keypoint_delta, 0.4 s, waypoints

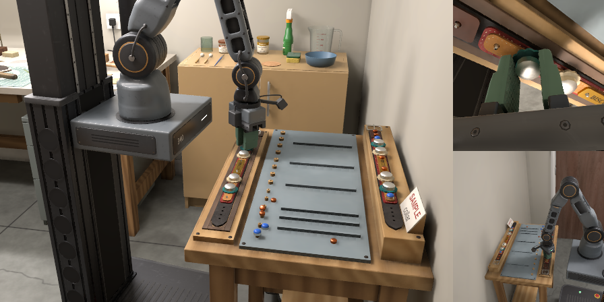R 50 496 1173, 0 100 0, 54 0 -84, 23. Base. Camera 528, 0 41 91, 100 1 0

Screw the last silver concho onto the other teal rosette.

R500501500521500522479500479
